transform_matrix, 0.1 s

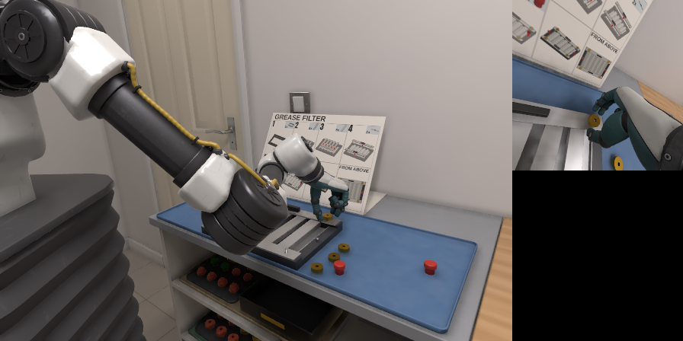R 408 -545 900, 2 -2 -100, 63 -78 3, 35, tips 15 22 124, 23 72 125, 6 72 125, -10 40 66, -21 39 60. Base. Camera -397 -511 1284, 94 17 -30, 16 -98 -7
matrix: 0.777 0.629 0.022 0.408 0.630 -0.776 -0.022 -0.545 0.003 0.031 -1.000 0.900; gripper: 0.035; thumb: 0.015 0.022 0.124; index: 0.023 0.072 0.125; middle: 0.006 0.072 0.125; ring: -0.010 0.040 0.066; little: -0.021 0.039 0.060
base: 0.000 0.000 0.000

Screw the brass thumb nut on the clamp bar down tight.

matrix: 0.777 0.630 0.022 0.408 0.630 -0.776 -0.022 -0.544 0.004 0.031 -1.000 0.899; gripper: 0.032; thumb: 0.015 0.024 0.124; index: 0.023 0.069 0.125; middle: 0.006 0.069 0.125; ring: -0.010 0.040 0.065
